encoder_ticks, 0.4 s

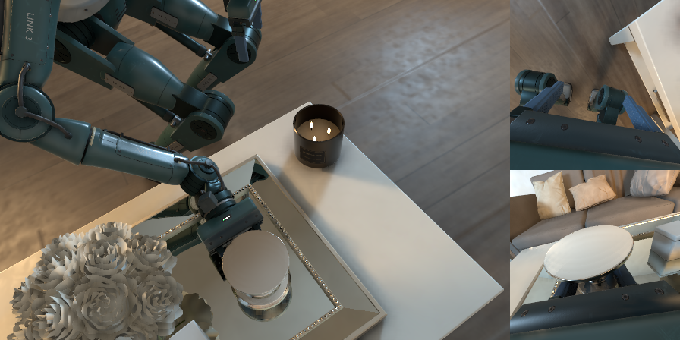R joints -1 59 -40 85 -41 -58 -55, 435 -565 495, 71 -65 -26, -68 -74 0, 54. L joints 58 7 -89 108 59 -97 99, 283 -53 566, 0 0 -100, 0 -100 0, 110. Torso joints 138. Camera 559 -784 1161, -23 52 -82, 96 26 -10
2040,2717,1589,3010,1582,1387,1426,54,2708,2125,1036,3276,2718,947,3175,110,138

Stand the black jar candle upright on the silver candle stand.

1991,2743,1592,3090,1586,1328,1429,108,2709,2125,1036,3276,2718,947,3175,110,138
